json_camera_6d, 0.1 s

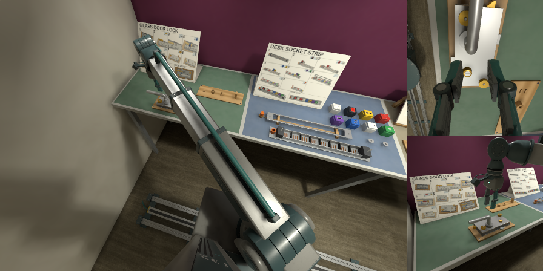R -229 -266 839, 3 40 91, 16 -90 39, 30. Camera 1642, 0 -50 -86
{"arm": {"position": [-0.229, -0.266, 0.839], "rotation": [-0.986, -0.136, 0.095, 0.162, -0.905, 0.394], "gripper": 0.030}}

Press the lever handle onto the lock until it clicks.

{"arm": {"position": [-0.228, -0.265, 0.848], "rotation": [-0.959, -0.244, 0.140, 0.282, -0.832, 0.478], "gripper": 0.030}}
